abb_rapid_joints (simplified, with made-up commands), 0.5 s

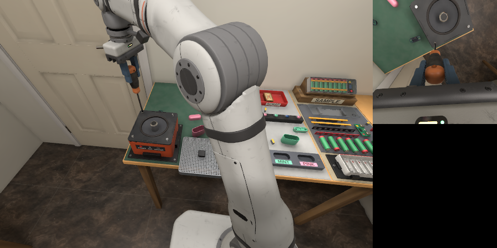R joints -45 26 65 0 89 -24, 471 410 268, 0 0 -100, -94 35 0, 31. Torso joints 352. Base. Head 8 48. Camera 1 161 580, 66 9 -74, 14 -99 0
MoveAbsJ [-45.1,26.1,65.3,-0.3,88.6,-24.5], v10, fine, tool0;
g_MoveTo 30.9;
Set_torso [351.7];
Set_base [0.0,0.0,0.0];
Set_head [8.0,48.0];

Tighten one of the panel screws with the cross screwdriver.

MoveAbsJ [-44.6,25.8,66.3,0.0,87.5,41.9], v10, fine, tool0;
g_MoveTo 21.6;
